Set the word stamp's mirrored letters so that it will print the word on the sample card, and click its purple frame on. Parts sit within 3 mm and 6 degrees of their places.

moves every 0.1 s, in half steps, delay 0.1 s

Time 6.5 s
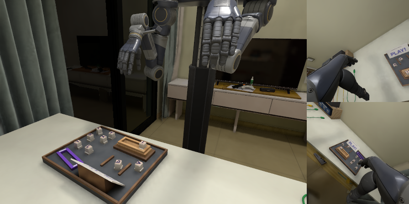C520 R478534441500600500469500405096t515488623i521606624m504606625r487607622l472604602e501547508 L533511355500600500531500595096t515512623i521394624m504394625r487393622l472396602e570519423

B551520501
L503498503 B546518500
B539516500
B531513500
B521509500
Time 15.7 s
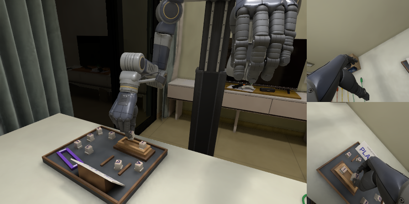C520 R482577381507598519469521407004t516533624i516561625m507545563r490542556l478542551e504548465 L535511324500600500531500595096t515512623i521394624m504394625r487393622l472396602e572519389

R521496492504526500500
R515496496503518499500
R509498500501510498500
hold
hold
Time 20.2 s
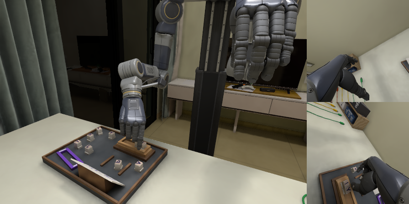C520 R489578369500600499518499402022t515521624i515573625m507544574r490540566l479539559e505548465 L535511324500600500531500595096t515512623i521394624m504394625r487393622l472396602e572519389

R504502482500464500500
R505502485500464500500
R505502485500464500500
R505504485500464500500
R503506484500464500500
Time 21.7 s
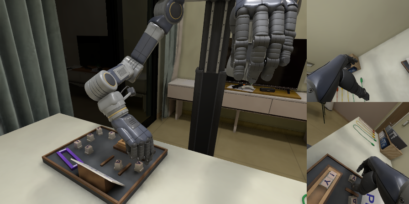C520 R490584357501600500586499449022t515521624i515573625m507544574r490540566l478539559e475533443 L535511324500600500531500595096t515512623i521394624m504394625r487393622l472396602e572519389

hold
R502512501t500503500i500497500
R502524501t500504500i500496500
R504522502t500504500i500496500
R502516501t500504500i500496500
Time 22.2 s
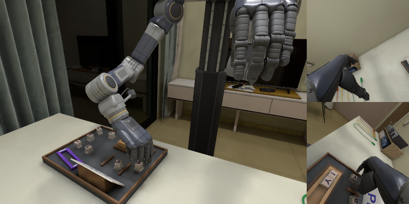C520 R490587357500600500586500449019t515523624i515571625m507544574r490540566l478539559e476534443 L535511324500600500531500595096t515512623i521394624m504394625r487393622l472396602e572519389

R502508501t500503500i500496500
Rt500503500i500496500
R504500502t500503500i500496500
Rt500503500i500496500e493494497
Rt499503500i500496500
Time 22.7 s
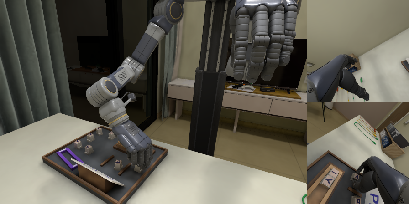C520 R490589357500600500586500449012t515528624i515565625m507544574r490540566l478539559e476534443 L535511324500600500531500595096t515512623i521394624m504394625r487393622l472396602e572519389

R501494503t500503500i501496500
R501482503t500504500i501496500
R501470503500504500500t500501500i500497500
R499456508502516501500t500504499i500495499r500500499
R497448516503528503500t501509497i501490496m500500497r500500497l500500498
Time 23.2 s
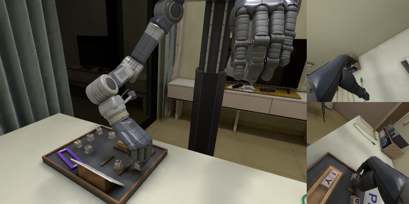C520 R490587357500600500586500449006t515531624i516561626m507544574r490540566l478539559e475534444 L535511324500600500531500595096t515512623i521394624m504394625r487393622l472396602e572519389

R497456521504534506500t501514496i502487495l501500497
R499470522505536504500m500500497r500500497
R497480521505536504500t501514496i502487496m500500497r500500497l501501498
R495484520505536504500m500500497r500500497l501500498
R496486518505536504500m500500497r500500497l500500498
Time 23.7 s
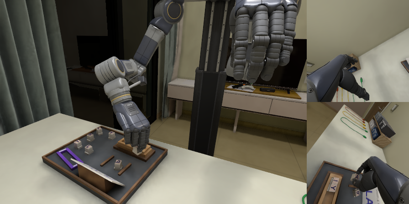C520 R489577361497600503568504427005t515532624i516559625m507544571r490540563l479540557e479538452 L535511324500600500531500595096t515512623i521394624m504394625r487393622l472396602e572519389

R496488518503536503500
R497490521505536502500m500500497r500501497l500500498e520512520
R495492520505536502500e519510517
R495492520505536502500t502514496m500500497r500501498l500501498
R497494521505536502500
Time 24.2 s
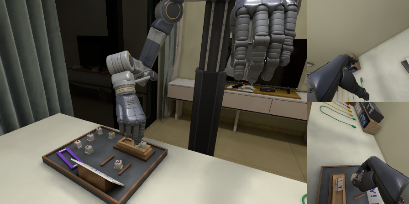C520 R487574367496600509536510407005t515532624i516559625m507544566r490541558l479540553e485542459 L535511324500600500531500595096t515512623i521394624m504394625r487393622l472396602e572519389

R495496520505536502500m500500497r500501498l500501498
R495496520506536501500
R495496520506536501500
R494498519506536501500m500501499r499502499l500501500
R495500520506536501500
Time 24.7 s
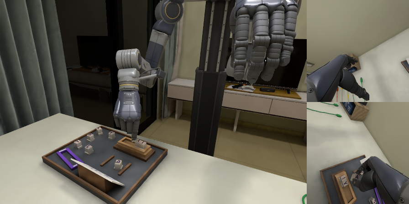C520 R485573372500599515502515401005t515532624i516559625m507544563r490542556l478541551e493545462 L535511324500600500531500595096t515512623i521394624m504394625r487393622l472396602e572519389

R495500520506536501500
R495502522506536501500
R495504522505536498500
R495506520505536498500
R494508519505534498500
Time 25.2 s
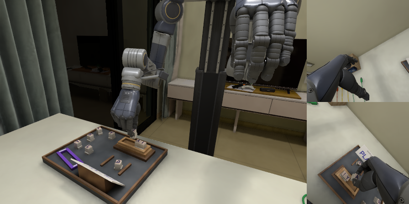C520 R483573377506598519472520406005t515532624i516559625m507545562r490543556l478542551e500547463 L535511324500600500531500595096t515512623i521394624m504394625r487393622l472396602e572519389

R495510515504528500500
R499512513503518499500
R501508507502508501500
hold
R502498501500500500500
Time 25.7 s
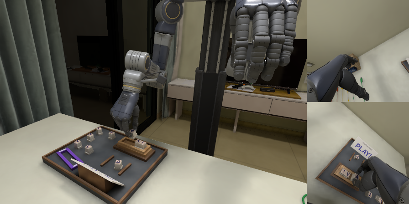C520 R482576381513597520450524417005t515532624i516559625m507545562r490543556l478542551e504548464 L535511324500600500531500595096t515512623i521394624m504394625r487393622l472396602e572519389

hold
hold
R502512501499502502500
R502524501498504504500
R504524502
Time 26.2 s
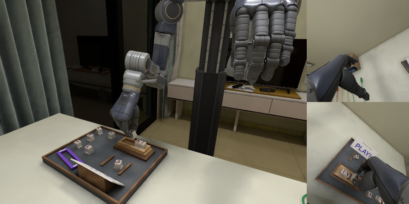C520 R482576381512597520450524417005t515532624i516559625m507545562r490543556l478542551e505548464 L535511324500600500531500595096t515512623i521394624m504394625r487393622l472396602e572519389

R504518500
R503514499
R503510499499502502500
R502508501494502504500
R505504502488500508500
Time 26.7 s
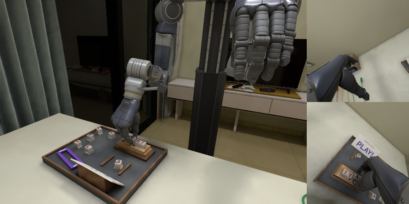C520 R482582380511597520447523418005t515532624i516559625m507545562r490543556l478542551e508548465 L535511324500600500531500595096t515512623i521394624m504394625r487393622l472396602e572519389

R506502505479500513500
R508502506476500514500e618492516
R510504507479500513500
R508506506484500510500
R504504506492500507500
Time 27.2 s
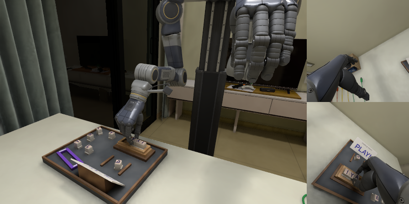C520 R483584381502600503446504416005t515532624i516559625m507545562r489543556l478542551e533547468 L535511324500600500531500595096t515512623i521394624m504394625r487393622l472396602e572519389

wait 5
R501502503
hold
hold
Rt501511497i502490497
R502504501t500504499i500497499
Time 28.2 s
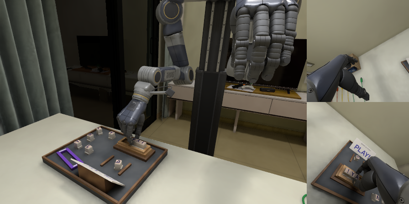C520 R483584381498600500446499416005t515532624i516559625m507545562r490543556l478542551e538545469 L535511324500600500531500595096t515512623i521394624m504394625r487393622l472396602e572519389

R502502501t500499500i500501500
R501500503t500498500i499502500
R501496503t500496500i500503500
R501490503t500496500i500504500
R502476501t500490500i500511500m500499505r500498504l501498503
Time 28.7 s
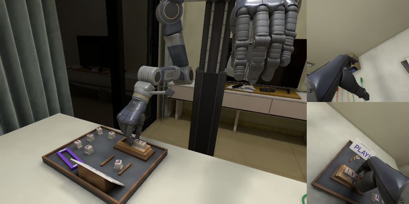C520 R484584381499600500446499416010t515529624i515562625m507545562r489543556l478542551e538545469 L535511324500600500531500595096t515512623i521394624m504394625r487393622l472396602e572519389

R498468504500496500500t500493500m500499504r500499504l500499503
R483478514500484500500m499499508r500498507l501498505
R468494527500470500500m499499507r500500504l500499502
R459500532500462500500m499500506r500500504l500500502
R457500531500460500500m500500502r500500502l500500502
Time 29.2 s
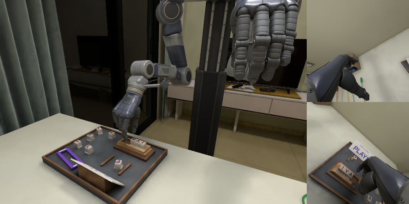C520 R480580384499600500456499410022t515521624i515573626m506543570r490541562l478540556e535546469 L535511324500600500531500595096t515512623i521394624m504394625r487393622l472396602e572519389

R457500531500462500500m500500502r500500502
R459500532498462499500r500500502
R461500533501460498500l501500501
R461500533500460500500r500499501l501500501
R459502532500462500500
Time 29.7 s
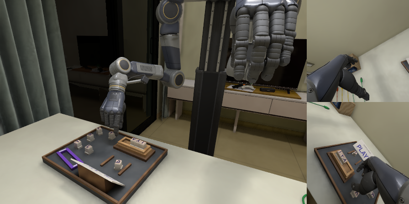C520 R467580393499600499495499400022t515521624i515573626m506543574r490541565l478540558e525548466 L535511324500600500531500595096t515512623i521394624m504394625r487393622l472396602e572519389

R459502532500462500500l500500501
R460502530502462501500l500499501
R460504530502462501500
R461506533501462498500e428492505
R461506533501462498500e428488509
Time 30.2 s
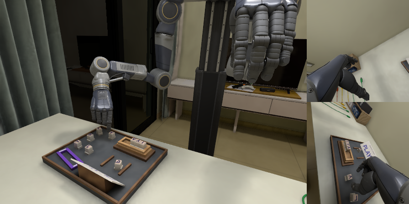C520 R456581401500600499531500405022t515521624i515573626m506543574r490540566l478539560e509548465 L535511324500600500531500595096t515512623i521394624m504394625r487393622l472396602e572519389

R459508532500462500500
R463510529500462500500
R470510524502470501500
R482508516502480501500
R494504508500490500500
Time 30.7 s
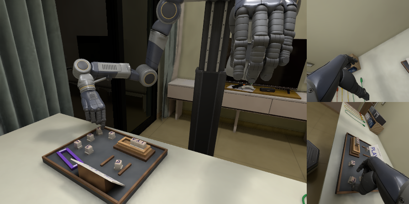C520 R446584409500600500559500420022t515521624i515573626m506543574r490540566l478539560e492544466 L535511324500600500531500595096t515512623i521394624m504394625r487393622l472396602e572519389

hold
R502498501
hold
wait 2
R502510501t500505500i499495500
R502520501499502502500
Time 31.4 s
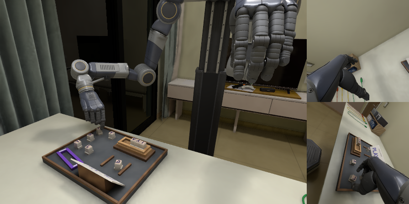C520 R445584409500600500562500421022t515521624i515573626m506543574r490540566l478539560e490544466 L535511324500600500531500595096t515512623i521394624m504394625r487393622l472396602e572519389

R502522501i500494500
R502516501t500504500i500494500
R502508501i500494500
R502502501t500504500i500494500
Rt500504500i501493500
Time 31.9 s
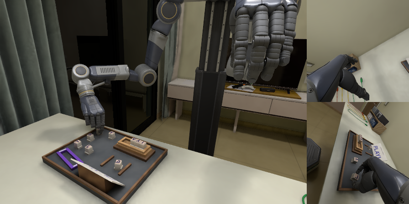C520 R445589409500600500561500421012t515527624i515565626m506543574r490540566l478539560e491544466 L535511324500600500531500595096t515512623i521394624m504394625r487393622l472396602e572519389

Rt500504500i501493500
Rt500504500i501493500
R504496502t500503499i500495498
R504484502t501509497i502491496m500500498r500500498l501501498
R504472500500504500500t501514495i502487494m500500497r500500497
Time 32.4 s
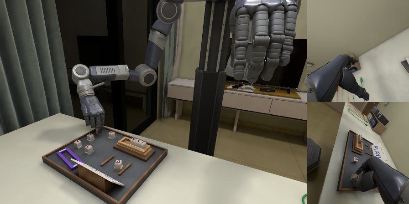C520 R445589409500600500561500421006t515530625i516559627m506543574r490540566l478539560e491544466 L535511324500600500531500595096t515512623i521394624m504394625r487393622l472396602e572519389

R516464490504516502500t501515495i502487495l501501497
R531466479505530502500m500500497r500500497
R539470472506536505500m500500497r500500497l501500498
R539476472506538505500t502514496i502486495m500500497l500500498
R539482472505538502500m500500497r500500497l500500498
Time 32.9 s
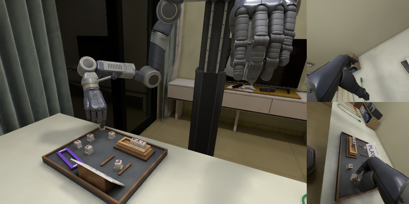C520 R450581405498600504545504411005t515531624i516558625m506544570r490540562l479540556e497546466 L535511324500600500531500595096t515512623i521394624m504394625r487393622l472396602e572519389

R538488473506536501500
R538490473508536501500m500500497r500501497l500501498
R538490473508538501500
R538490473506538501500m500500497r500501498l500501498
R536492473506538501500
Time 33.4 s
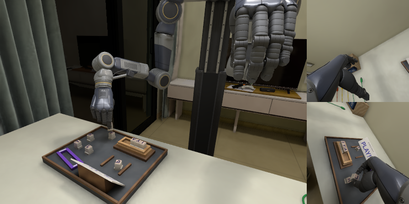C520 R460578398499599511511511401005t515531624i516558625m506544566r490541558l478541553e509548465 L535511324500600500531500595096t515512623i521394624m504394625r487393622l472396602e572519389

R537494471508538501500
R539496472509536500500m500501498r500501499l500501499
R536496473507536499500
R536496474505538498500
R536496474505538498500r500501499
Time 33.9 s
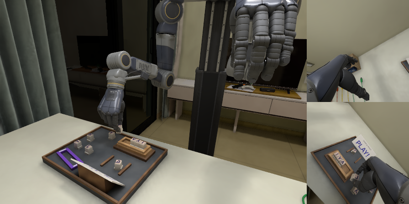C520 R469577390504598518477518404005t515531624i516558625m506545563r490542556l478542551e512549465 L535511324500600500531500595096t515512623i521394624m504394625r487393622l472396602e572519389

R536498474507536499500
R529498480505530498500
R519498487503520497500
R511498494501510498500
hold
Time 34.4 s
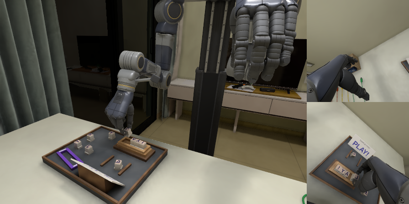C520 R477576384512597521451524416005t515531624i516558625m506545563r490543556l478542551e509548463 L535511324500600500531500595096t515512623i521394624m504394625r487393622l472396602e572519389

hold
R501500503500500500500
hold
R502512501502502501500
R501522498
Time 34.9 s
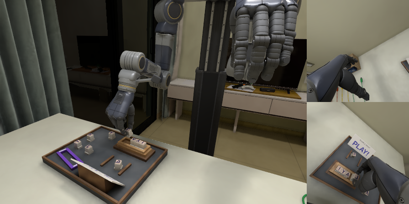C520 R478576384512597520450524417005t515531624i516558625m506545563r490543556l478542551e509548463 L535511324500600500531500595096t515512623i521394624m504394625r487393622l472396602e572519389

R503522499
R502518501
R502514501
R503510499
R502506501494500504500
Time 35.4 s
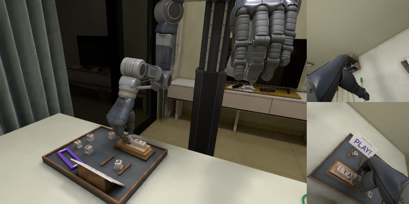C520 R478582383512597521449524418005t515531624i516558625m506545563r490543556l478542551e511548464 L535511324500600500531500595096t515512623i521394624m504394625r487393622l472396602e572519389

R504502502485500509500
R506502505480500511500
R510504507478500514500
R510506507479500513500
R507506508482500510500e568488515
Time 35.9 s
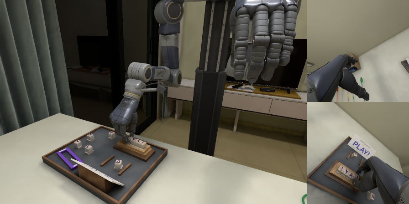C520 R479584383503600506448507415005t515531624i516558625m506545562r490543556l478542551e523548469 L535511324500600500531500595096t515512623i521394624m504394625r487393622l472396602e572519389

R504502506490500507500
hold
hold
Rt502511497i502490497
R502502501t500504499i500497499
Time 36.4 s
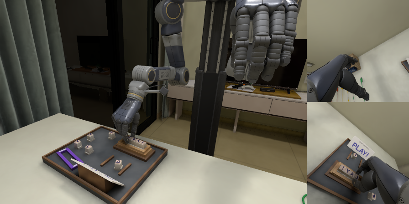C520 R479584384500600500447500415005t515531624i516558625m506545562r490543556l478542551e533546471 L535511324500600500531500595096t515512623i521394624m504394625r487393622l472396602e572519389

R502500501t500499500i500501500
Rt500498500i500502500
R501494503t500497500i500503500
R501488503t500496500i499504500
R502476501t500491500i499512500m500499505r500500503l501498503
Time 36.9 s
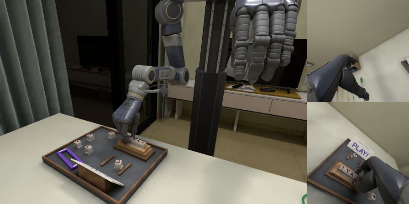C520 R479584384500600500447500415010t515528624i516561626m506545562r490543556l478542551e533546471 L535511324500600500531500595096t515512623i521394624m504394625r487393622l472396602e572519389

R502468501500498500500t500494500r500499503l500499503
R500474496500486500500m500499508r500498507l500499504
R499486488500472500500m500500506r500499504l500499502
R498494486500464500500m500500506l501498504
R498496486500462500500m500500502r500500502
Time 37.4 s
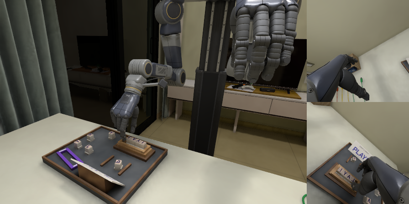C520 R479578382500600501460500408022t515521624i515573626m506543571r490541562l478540555e528547470 L535511324500600500531500595096t515512623i521394624m504394625r487393622l472396602e572519389

R498496486500464500500m500500502l501499504
R498496486498464499500r500500502l500500502
R499496487498464499500r500500502
R499498487500464500500
R498498484500464500500
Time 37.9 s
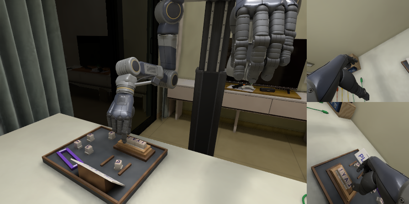C520 R478578377500600500493500400022t515521624i515573626m506543574r490541565l478539559e518549466 L535511324500600500531500595096t515512623i521394624m504394625r487393622l472396602e572519389

R498498486500464500500r500499501
R498498486500464500500
R498500486500464500500
R499500487500464500500
R499500487498464499500
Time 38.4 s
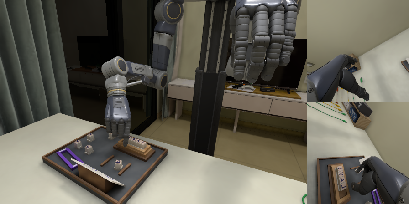C520 R477578373499600500524501403022t515521624i515573626m506543574r490540566l478539559e505548462 L535511324500600500531500595096t515512623i521394624m504394625r487393622l472396602e572519389

R500500485498464499500e442484483
R500500485500464500500e441482480
R498500486500464500500
R499502487500464500500
R498502486500464500500
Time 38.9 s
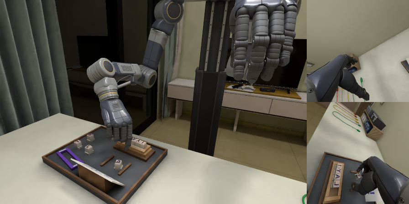C520 R476578369500600500559500419022t515521624i515573626m506543574r490540566l478539559e490544457 L535511324500600500531500595096t515512623i521394624m504394625r487393622l472396602e572519389

R500502485500464500500
R500504485500464500500
R499504487500464500500
R498504486500464500500
R499506487500464500500
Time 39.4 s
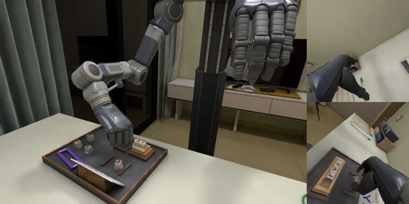C520 R475580365500600500581500441022t515521624i515573626m506543574r490540566l478539559e480538448 L535511324500600500531500595096t515512623i521394624m504394625r487393622l472396602e572519389

R500506485500464500500
R499508487500464500500
R498510486500464500500
R499512487500466500500
R500510489498474499500
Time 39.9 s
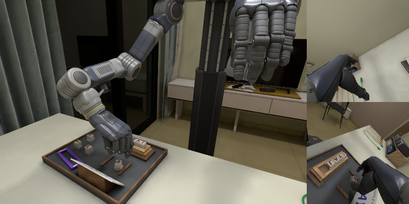C520 R474582360500600501596500472022t515521624i515573626m506543574r490540566l478539559e473529436 L535511324500600500531500595096t515512623i521394624m504394625r487393622l472396602e572519389

R501508494498482499500
R501502498500490500500
hold
R504498502
hold
hold
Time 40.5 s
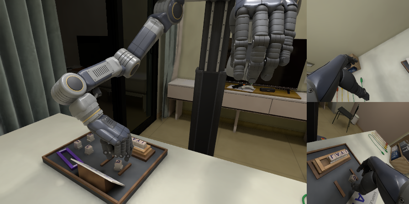C520 R474584358500600500599500487022t515521624i515573626m506543574r490540566l478539559e473525429 L535511324500600500531500595096t515512623i521394624m504394625r487393622l472396602e572519389

hold
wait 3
R502508501t500504501i500494500
R502520501499502502500
R502520501t500504500i500494500
R504516502t500505500i500494500
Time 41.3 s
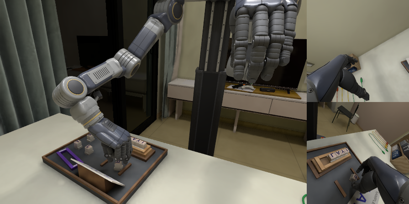C520 R474587358500600500599500486016t515524625i515568626m506543574r490540566l478539559e473525429 L535511324500600500531500595096t515512623i521394624m504394625r487393622l472396602e572519389

R502508501t500506500i500494500
Ri501494500
Rt500505500i501494500
R504498502t500505500i501494500
Rt500502499i500497499
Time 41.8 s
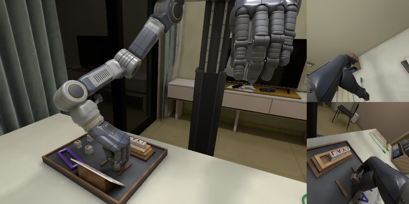C520 R474589358500600500599500486007t515530625i516561626m506543574r490540566l478539559e474525428 L535511324500600500531500595096t515512623i521394624m504394625r487393622l472396602e572519389

R504496502t500507497i501493497m500500499r500501499
R503484503t501513496i502488496m500500497r500500497l501500497
R503472503500502500500t501516495i502486495
R502468510502514501500m500500497r500500497
R502468516501528503500i502485495m500500497r500500497l501501497e496522544
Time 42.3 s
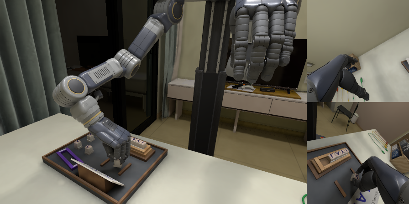C520 R474585358499600500599501484004t515532624i516560626m506544571r491540563l479539557e473525429 L535511324500600500531500595096t515512623i521394624m504394625r487393622l472396602e572519389

R504472520500536504500m500500497e500528553
R504478520500536504500m500500497r500500497
R503482519503536503500m500500497r500500497l500500498
R503484519503536503500
R503486517502536505500m500500497r499501498l500500498
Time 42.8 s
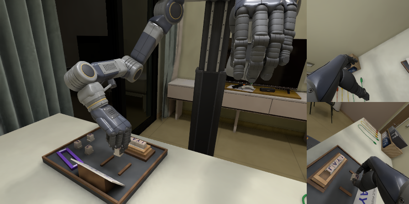C520 R474580363497600502590504456004t515532624i516559626m507544567r491540560l479540554e475533442 L535511324500600500531500595096t515512623i521394624m504394625r487393622l472396602e572519389

R503488519503536503500
R503490519503536503500
R503492519503536503500m500501498r500501499l500501499
R503492519503536503500
R503492519503536503500
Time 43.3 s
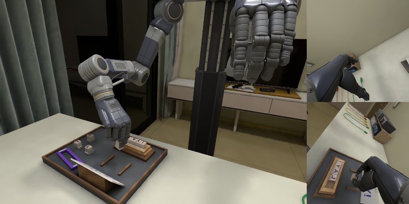C520 R474577368495600506569508428004t515532624i516559626m507544564r490541558l479540552e482539451 L535511324500600500531500595096t515512623i521394624m504394625r487393622l472396602e572519389

R503494517505536504500t502514496r500501499l500501499
R503494517505534502500
R503494519504534502500
R501496518504536502500
R501496518505536502500
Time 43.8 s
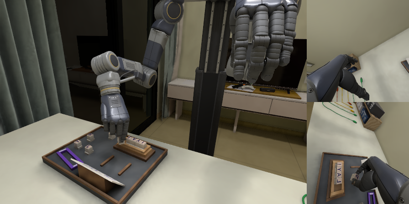C520 R474575373496599511538512408005t515532624i516559626m507545563r490542556l478542551e491544457 L535511324500600500531500595096t515512623i521394624m504394625r487393622l472396602e572519389

R503496519505536502500
R503496519504536502500
R501498518504534502500
R501498518506534501500
R503498519506536501500
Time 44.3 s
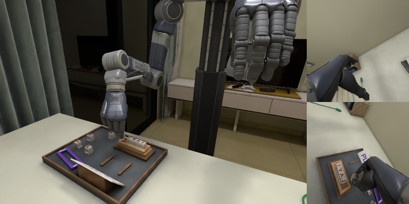C520 R474575377499599516508516402005t515532624i516559626m507545563r490542556l478542551e499547460 L535511324500600500531500595096t515512623i521394624m504394625r487393622l472396602e572519389

R503500519504536500500
R503500519504536500500
R501500518504536500500
R501502518504534500500
R501502518504534500500
